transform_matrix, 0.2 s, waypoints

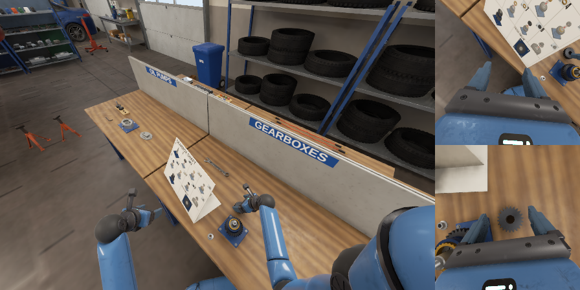R 486 -205 78, 44 32 -84, 58 -81 0, 85. L 429 219 276, 54 -19 -82, -33 -94 0, 68. Base. Camera 110 -13 947, 69 -11 -71, -16 -99 0
right matrix: 0.684 0.582 0.439 0.486 0.490 -0.813 0.315 -0.205 0.540 -0.001 -0.842 0.078; gripper: 0.085
left matrix: 0.771 -0.335 0.542 0.429 -0.275 -0.942 -0.190 0.219 0.575 -0.002 -0.818 0.276; gripper: 0.068
base: 0.000 0.000 0.000

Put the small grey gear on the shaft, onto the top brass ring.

right matrix: 0.684 0.583 0.438 0.485 0.492 -0.812 0.313 -0.206 0.538 0.002 -0.843 0.073
left matrix: 0.771 -0.339 0.539 0.429 -0.277 -0.941 -0.196 0.219 0.574 0.002 -0.819 0.276
base: 0.001 0.000 0.000
